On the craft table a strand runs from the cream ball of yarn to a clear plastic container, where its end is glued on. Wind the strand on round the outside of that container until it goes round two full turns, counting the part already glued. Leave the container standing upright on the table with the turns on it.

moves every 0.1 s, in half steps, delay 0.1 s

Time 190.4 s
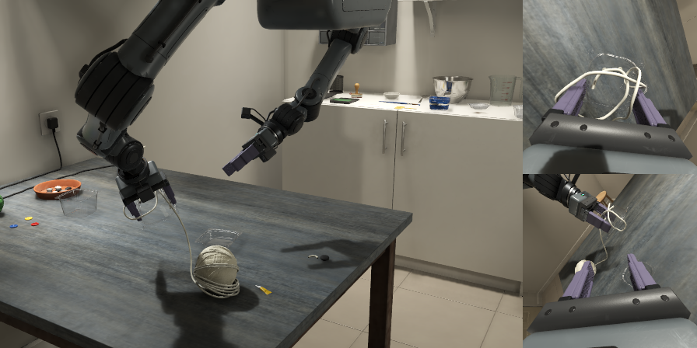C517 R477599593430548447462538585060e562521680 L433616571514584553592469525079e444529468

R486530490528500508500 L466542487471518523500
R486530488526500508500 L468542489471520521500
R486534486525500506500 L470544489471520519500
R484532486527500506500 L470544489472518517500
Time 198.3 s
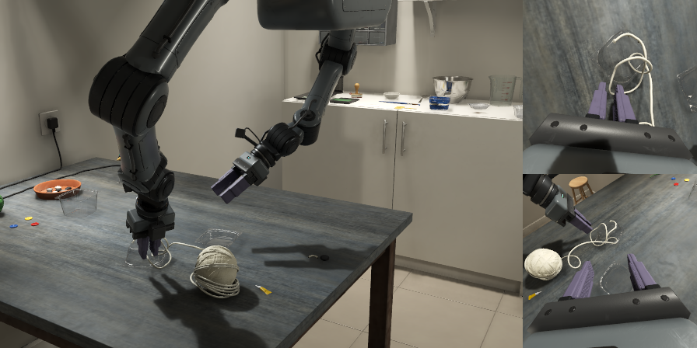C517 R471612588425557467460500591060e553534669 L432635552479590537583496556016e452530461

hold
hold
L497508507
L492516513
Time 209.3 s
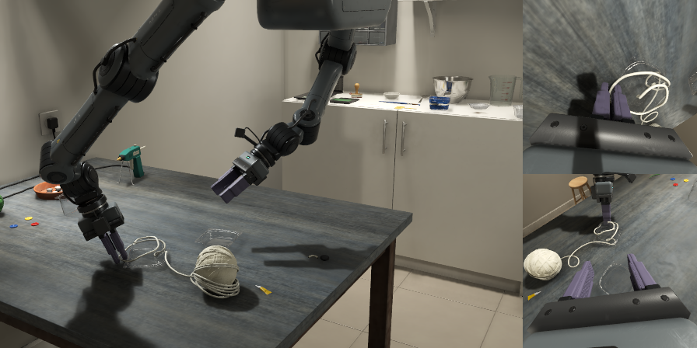C517 R470612588425557467460500591060e553534669 L414644562536593503589465529009e435528531

L508498487506462501507
L508496485506458501500
L509496482507456503500
L512492486507456507500
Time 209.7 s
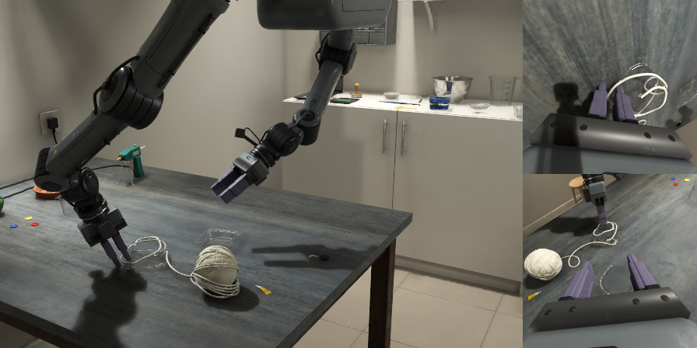C517 R471612588425557467460500591060e553534669 L415643558532593516577464553016e440538511

L514490488505456507500
L511488492501466506500
L506490497499478504500
L502494502
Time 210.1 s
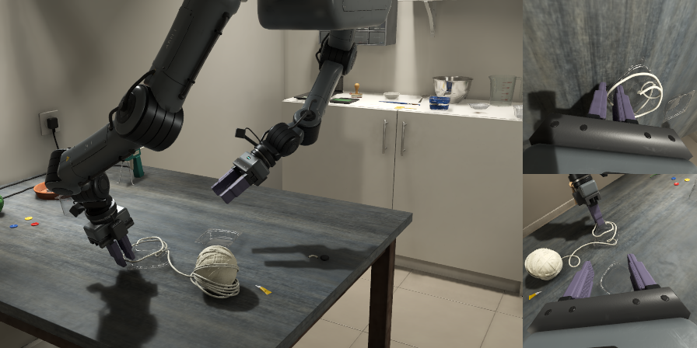C517 R471612588425557467460500591060e553534669 L418641556521594526560467573016e453544491

L502500500500498500500
hold
L500500500
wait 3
L500500502
hold
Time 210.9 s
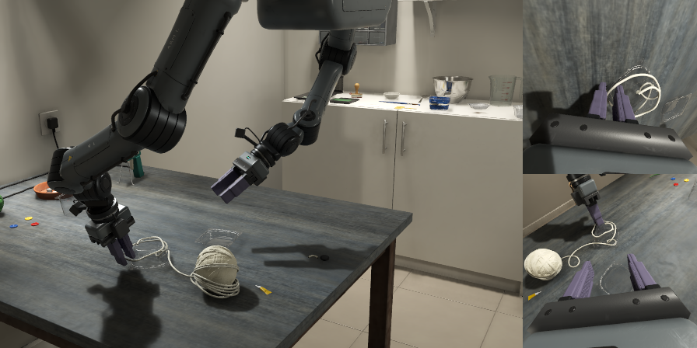C517 R471612588425557467460500591060e553534669 L418640556520594526559467573016e453544491

hold
hold
L500500500500500500503
hold
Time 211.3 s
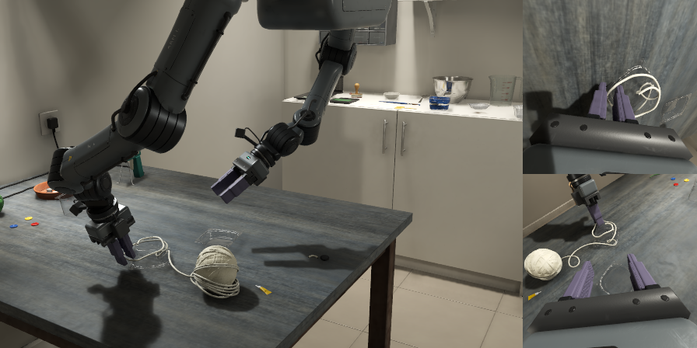C517 R471612588425557467460500591060e553534669 L418640556520594526559467573016e453544491

L500500498500500500510
L497502496
L495500495
L495496497
L497492496
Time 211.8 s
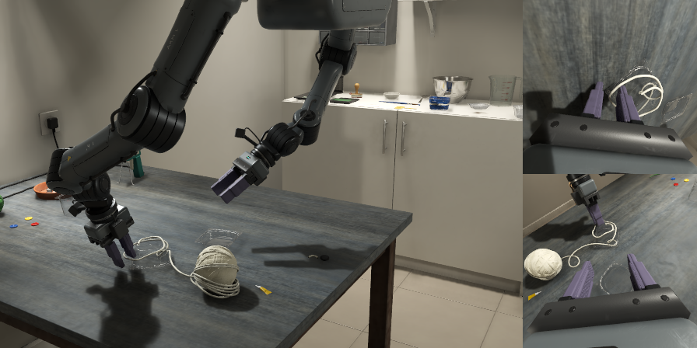C517 R470612588425557467460500591060e553534669 L418640555521594526559467573026e453544491

L498492498
L500496498
hold
hold
L500500500
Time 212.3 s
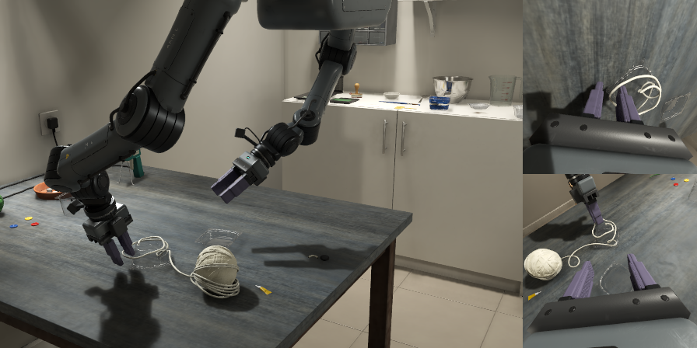C517 R471612588425557467460500591060e553534669 L417639555520594526559467573026e453544490

hold
L500500502500506502500
L503502504501516504500
L501502506501524506500
L501500508499526506500
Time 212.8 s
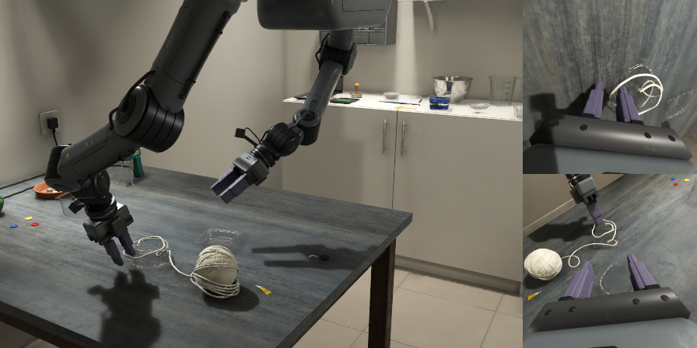C517 R471612588425557467460500591060e553534669 L418640555521595525566468568026e451543491

L503500508497524505500
L503500506496518503500
L501498504498512502500
hold
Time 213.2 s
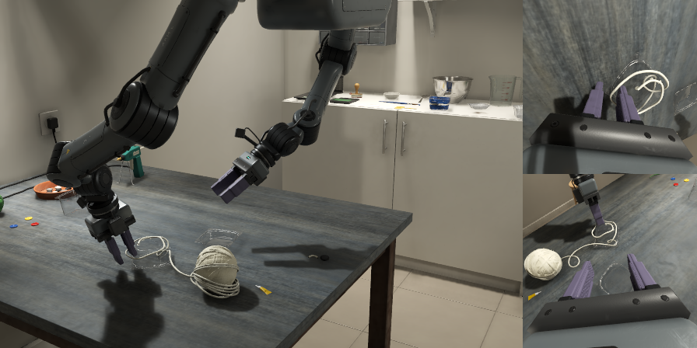C517 R471612588425557467460500591060e553534669 L418639557521596520577471557026e449542493

hold
hold
R479504497502498498460
R454508491502496498460
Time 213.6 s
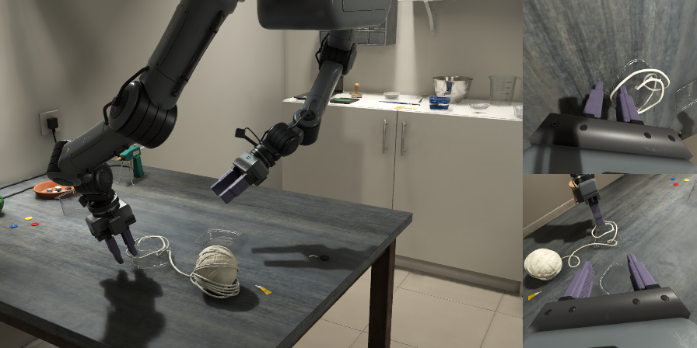C517 R469613587426558467459500591060e552534669 L418639557521596520578471556026e449542493

R427512483502494498460 L498500498
R412518479504492497460
R408520480504490497460
R414520481503490495472
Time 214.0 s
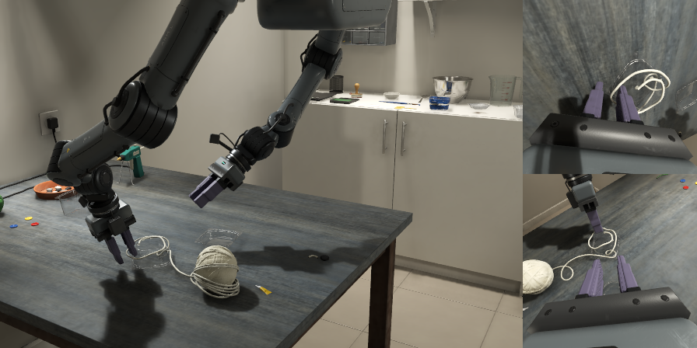C517 R451616583428560464454498589020e538536663 L418639556521596520578471556026e449542493

R420520482503490495500
R426522481503490495500
R432524482503490495500
R441524483503488495500
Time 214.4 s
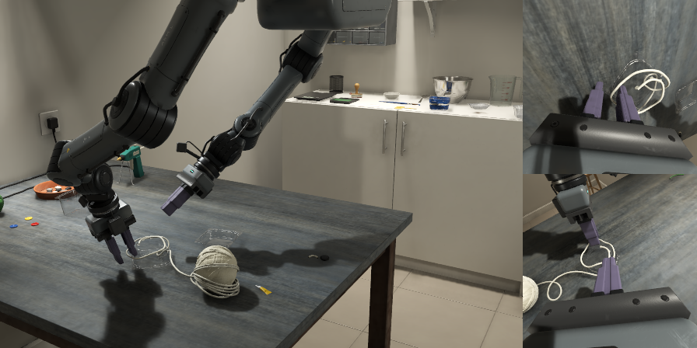C517 R434621579433563460447498585000e524537655 L418639556521596520578471556026e449542493

R447524484504488497500
R453526485504490497500
R461528484502490498500
R467526485502490498500
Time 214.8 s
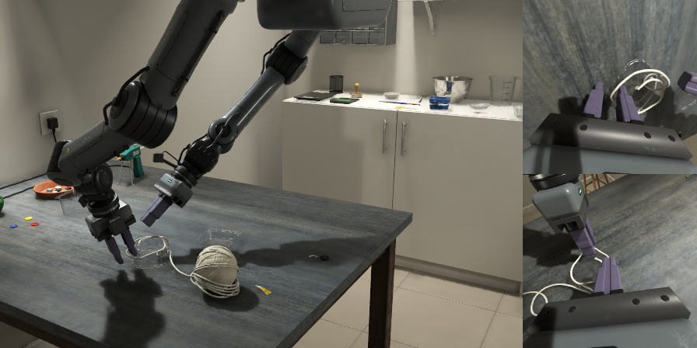C517 R424626576438565456441497580000e516536647 L418639556521596520578471556026e449542493

R478522489504492497500
R487514494502496498500
R495506497
hold
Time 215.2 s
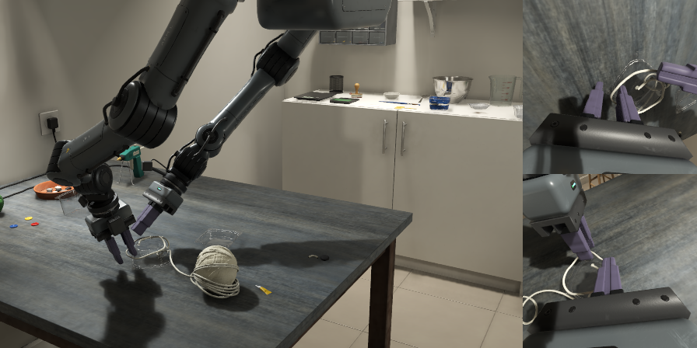C517 R420631573441566454437498577000e509536639 L418639556521596520578471556026e449542493

hold
R500506502
R500512502
R500514500
R498514500
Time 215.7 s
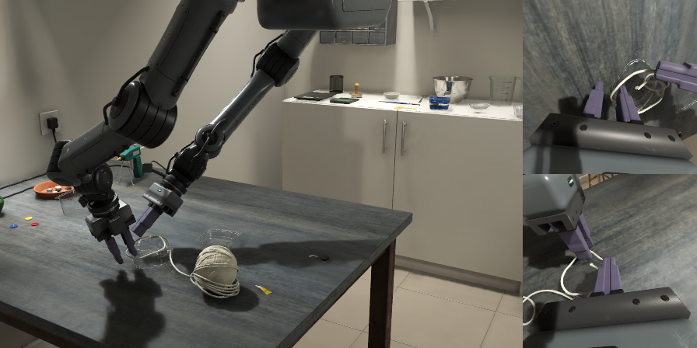C517 R420632574441566454437497578000e509537638 L418639556521596520578471556026e449542493

R498516502
R499518504
R499518504
R497514505
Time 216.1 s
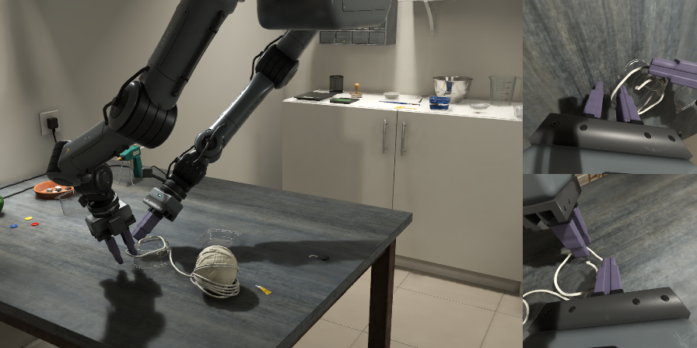C517 R419636574441566454437498577000e509538633 L418639556521596520578471556026e449542493

R499512504
R498510502
hold
hold
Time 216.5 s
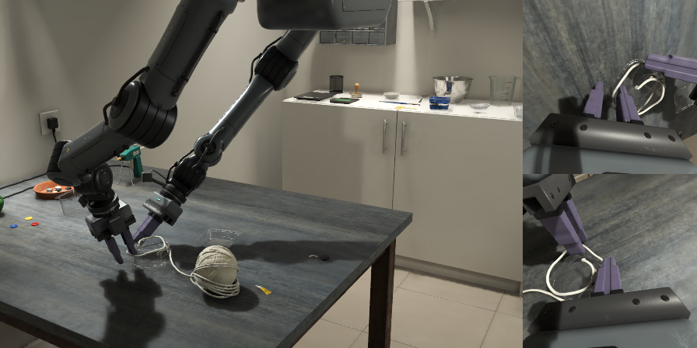C517 R419638575441566454437498577000e508538631 L418639557521596520578471556026e449542493

hold
hold
L500496500
L500492500
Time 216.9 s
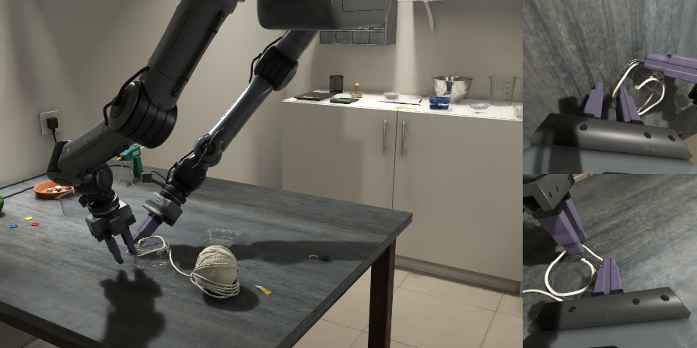C517 R419638575441566454437498577000e508538631 L418639556521596520578471556026e449542493

L498488498
L498486498
L500482498
L500480498
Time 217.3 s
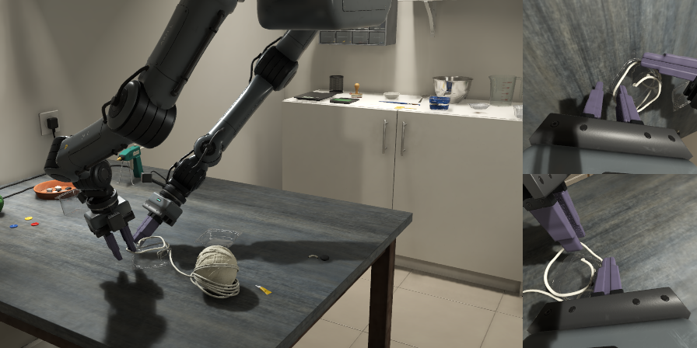C517 R419638575441566454437498577000e508538631 L418636556521596520578471556026e449542491

L498482498
L498486498
L498490498
L500492498
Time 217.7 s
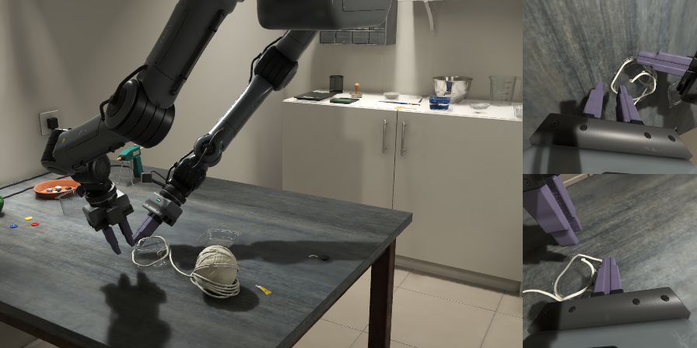C517 R419638575441566454437498577000e508538631 L417632556521596520578471556026e448541490

hold
hold
hold
R500498500
R500494500
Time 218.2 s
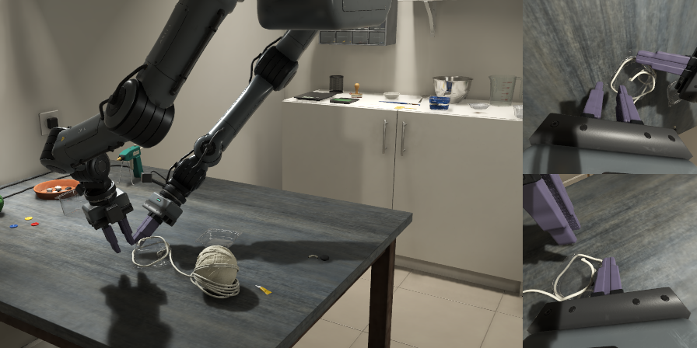C517 R419638575441566454437498577000e508538631 L417632556521596520578471556026e448541490

R500490500
R500490500
R500490500
R500490500
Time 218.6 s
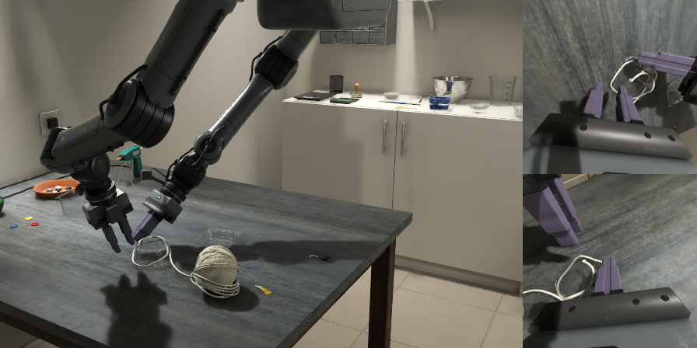C517 R419636575441566454437498577000e509538634 L417632556521596520578471556026e448541490

hold
hold
hold
R500496498502498500500
R500492498
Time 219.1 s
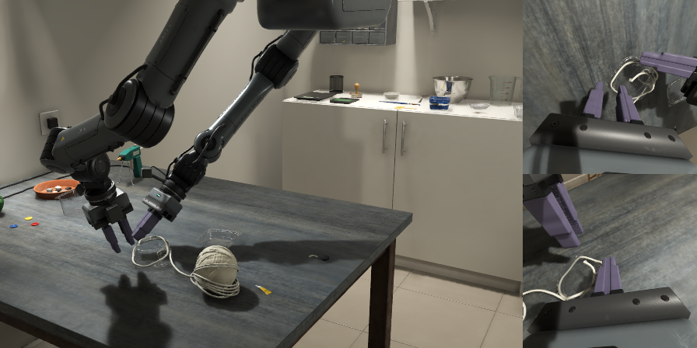C517 R419635575441566454437498578000e509537634 L417632556521596520578471556026e448541490

R500488500
R502484500
R500482500
R498484500
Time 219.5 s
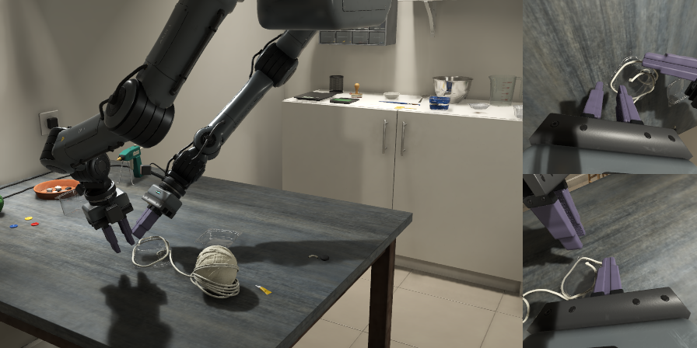C517 R419633575441567454436497577000e509536637 L417632556521596520578471556026e448541490

R498486500
R498490500
hold
hold
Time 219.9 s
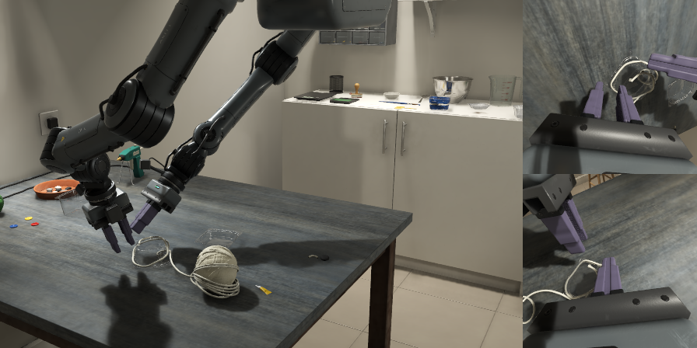C517 R419630575441567454436497577000e508535640 L417632556521596520578471556026e448541490

hold
R509492507 L500496500500500500540
R518482513498502500500 L500492500500502502540
R530474526498506500500 L505496505501510504540
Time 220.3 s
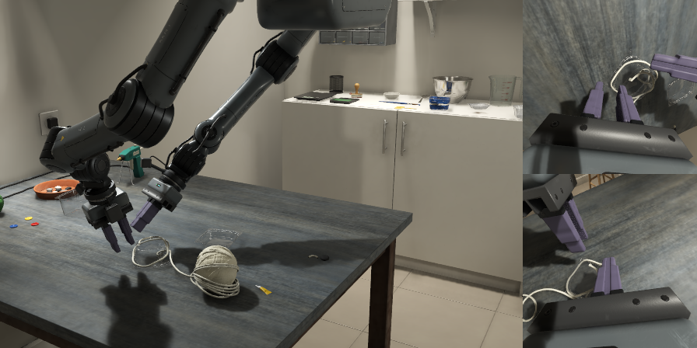C517 R420628576441567454436497577000e509535641 L417631555521596520578472556026e448541489

R541468530498506500500 L509498509499520508540
R550468535496506503500 L514494512500534512540
R554468534496508503500 L519490515501544516540
R560472533496506503500 L521490515501548516537
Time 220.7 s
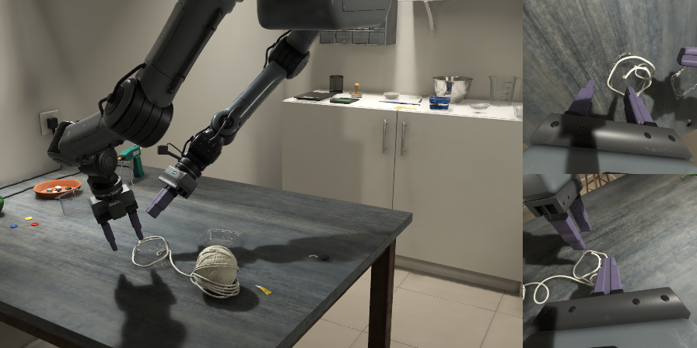C517 R431620584438565456441498581000e521533658 L420630558516598515591480535067e448541488

R564474534496506503500 L521492515500550514500e498500502
R571476539498506502500 L519494517498550514500
R577476539498506502500 L521498517496550515500
R581478540496508501500 L519502517496550513500
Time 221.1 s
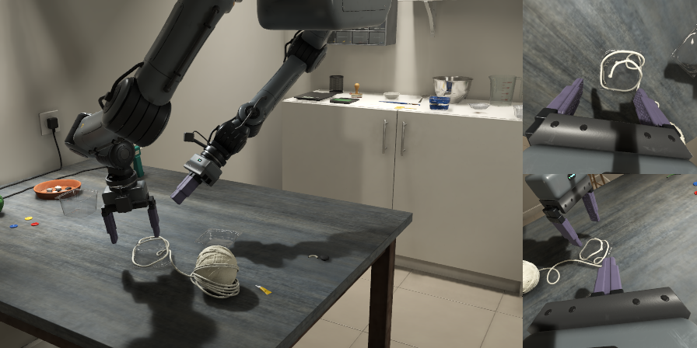C517 R445615591435564458445498583000e531531667 L424629561510599510599489502089e447540489

R581480538496506503500 L519506515496550513500
R567486530498504502500 L519508517496550511500
R548492521498504500500 L521510515493548509500
R524496508 L512508510495540509500
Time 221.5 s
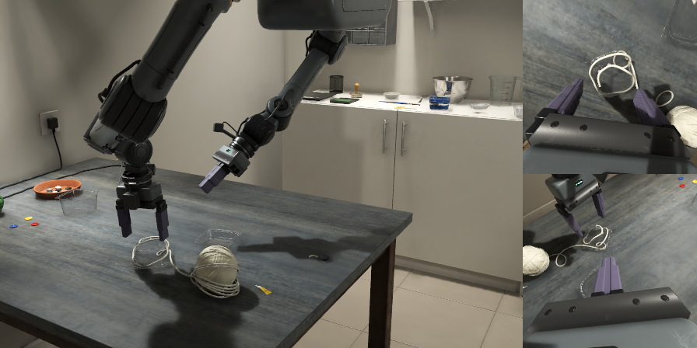C517 R461611599433562460448500586000e546526676 L429630565504600503593498464089e445540492

L509506507497528507500e502502510
R500500498 L505504503498514502500
hold
hold
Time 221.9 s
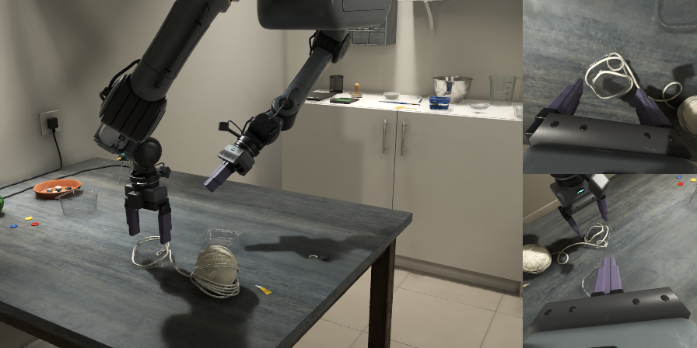C517 R463611600432562460449500586000e549525677 L430631566500600501585500448089e445540495

hold
L500510500
L500520500e495498505
L500524502e491496507
L498522500e491496507
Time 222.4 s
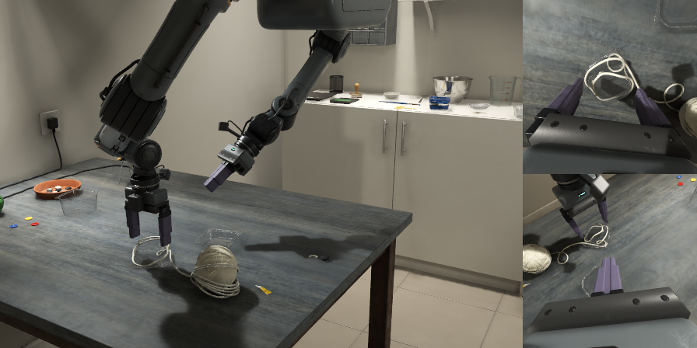C517 R463611600432562460449500586000e549525677 L431634567501600501585500448089e444540496

L502520500e493496507
L500518500e493496507
L500512500e493494505
Le492494503
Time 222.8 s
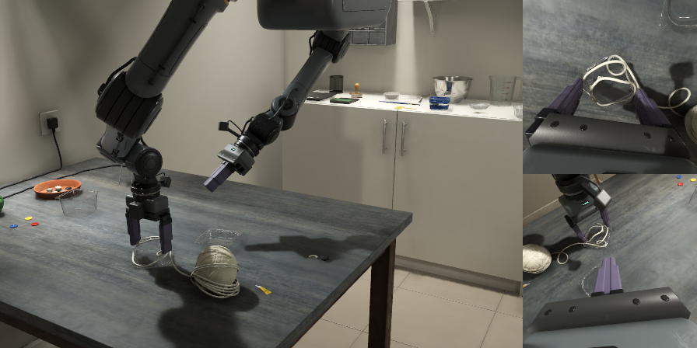C517 R463611600432562460449500586000e549525677 L430639567500600501586500448089e442538498

hold
hold
hold
L502502500500500500497
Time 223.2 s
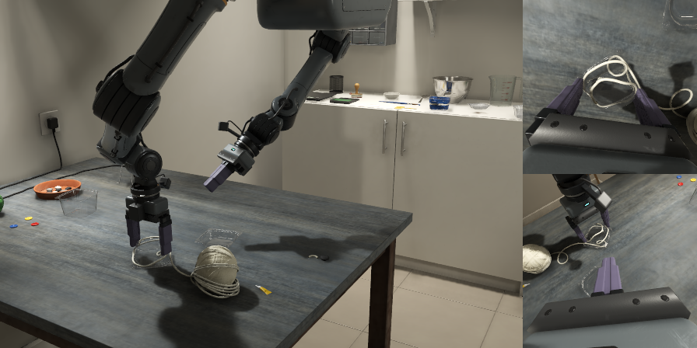C517 R463611600432562460449500586000e549525677 L430639567500600501586500448089e441538498

hold
L500500500
L500498500500500500508
hold
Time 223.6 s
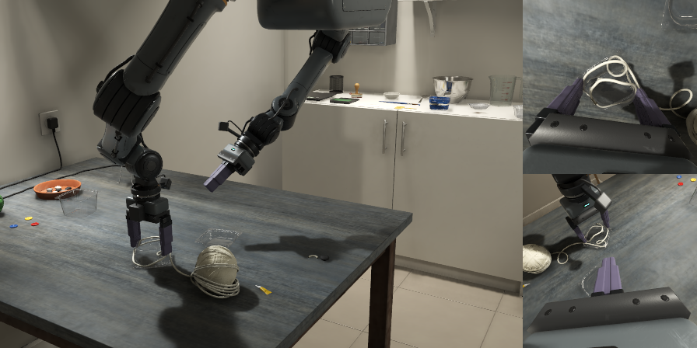C517 R463611600432562460449500586000e549525677 L431639567500600501586500448089e441538498

L500500500500500500508
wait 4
L500500500500500500508
hold
hold
L498500500500488500500
L494498503500476500500
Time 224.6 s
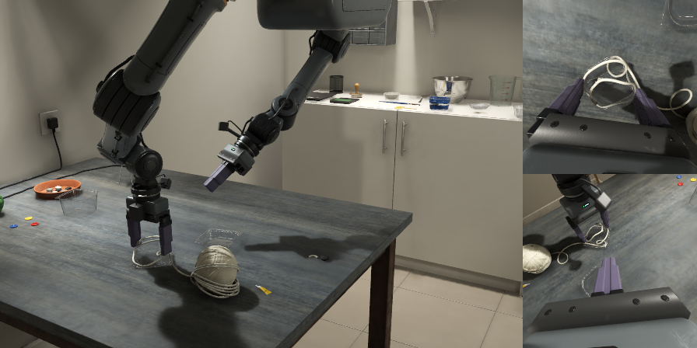C517 R463611600432562460449500586000e549525677 L430639567500600501586500449087e442538498

L493498505500462500500
L489500506500448500508
L489500506498444500500
L491500506500444500500
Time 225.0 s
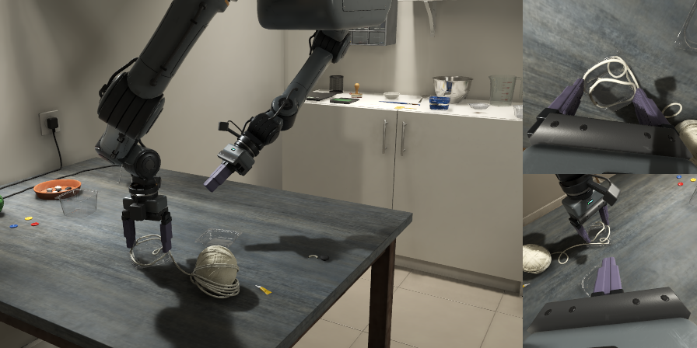C517 R463611600432562460449500586000e549525677 L429639568500600501597500475087e443539498

L489500508500442500500
L489500506500442500500
L489500506500444500500e523516506
L489500506500444500500
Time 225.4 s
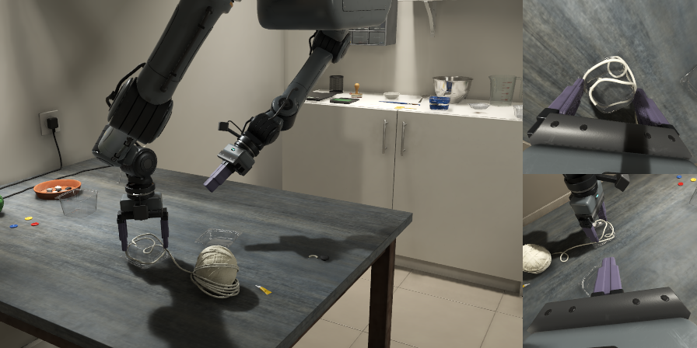C517 R462611600432562460449500586000e549525677 L426638569500600501597500525087e448543500

L491500506500444500500
L489500506500446500500
L491500506500456500500
L494500503500470500500
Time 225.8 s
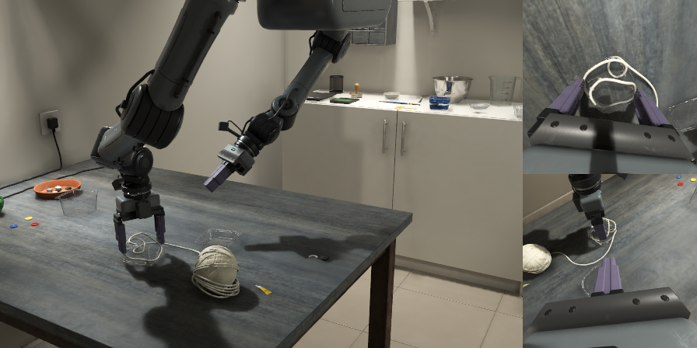C517 R462611600432562460449500586000e549525677 L424639570500600501578499562087e452545502

L498500500500486500500
L500500500
hold
hold
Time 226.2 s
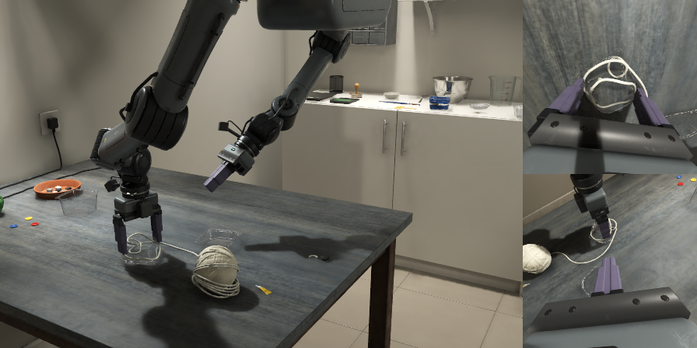C517 R463611600432562460449500586000e549525677 L423639571500600501572499569087e453546502

L493500507500496500500
L486500514500492500500
L479500522500484500500
L475500524502474498500
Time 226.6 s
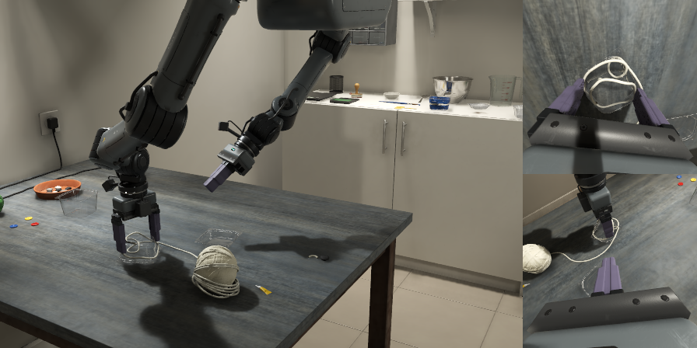C517 R462611600432562460449500586000e549525677 L421639573500600501569499573087e452546504

L477500522502464498500
L484500517502454500500e517508520
L495500507500444500500e531516505
L507502493500434500500
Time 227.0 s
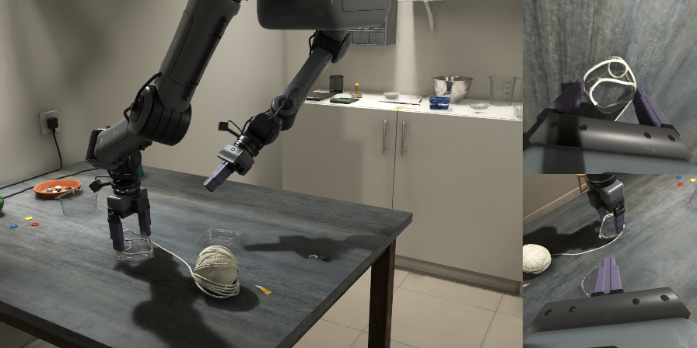C517 R462611600432562460449500586000e549525677 L417639577501600502543497590087e453546510

L514502486500428500500
L519500479500422500500
L523500478500420500500
L525502476500420500500
